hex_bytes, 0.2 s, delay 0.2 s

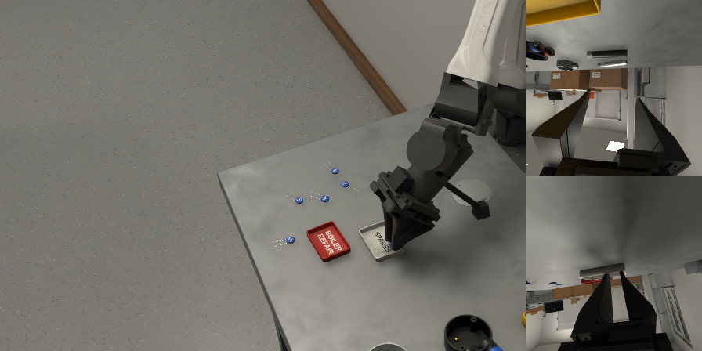R 75 944 840, -67 70 -24, 34 0 -94, 18. L 285 822 425, -84 55 -6, -2 -14 -99, 75. Camera 960, -10 67 73, 99 14 0

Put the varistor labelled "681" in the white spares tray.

7B279A79B89A7E2887C3A800800800800800800000
